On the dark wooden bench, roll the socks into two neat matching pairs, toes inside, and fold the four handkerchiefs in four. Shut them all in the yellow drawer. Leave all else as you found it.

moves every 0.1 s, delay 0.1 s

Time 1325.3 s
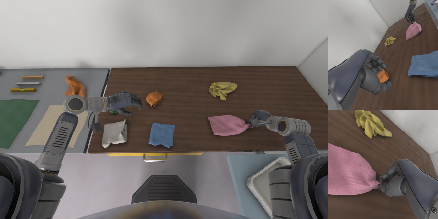C558 R614660329500600500518500598000t515541625i522554626m506552626r487547622l472549609e603610225 L466633333534592518418539458035t515478624i521428625m504428625r488427622l472426609e404619246 E500557

hold
R500500497500499500500
R501501496500498500500e505494498
R502502496500497500500e515483497
R502503494500497500500e521475496
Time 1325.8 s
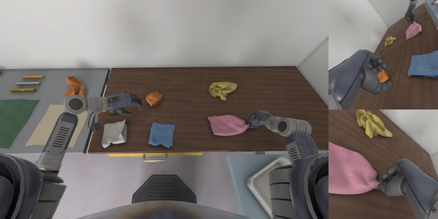C558 R614661328500600500516500599000t515541625i522554626m506552626r487547622l472549609e606607224 L466633333534592518418539458035t515478624i521428625m504428625r488427622l472426609e404619245 E500557

R502504493500496500500e518477496
R502503493500496500500e511484497
R502502494500497500500e507490498
R501502496500498500500e505493499
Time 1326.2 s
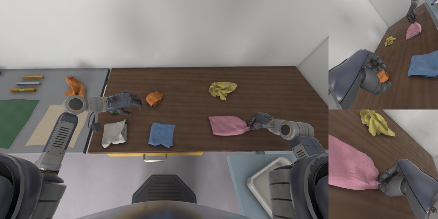C558 R615662325500600500511500599000t515541625i522554626m506552626r487547622l472549609e611599222 L466633333534592518418539458035t515478624i521428625m504428625r488427622l472426609e404619246 E500557

R501501497
hold
hold
hold
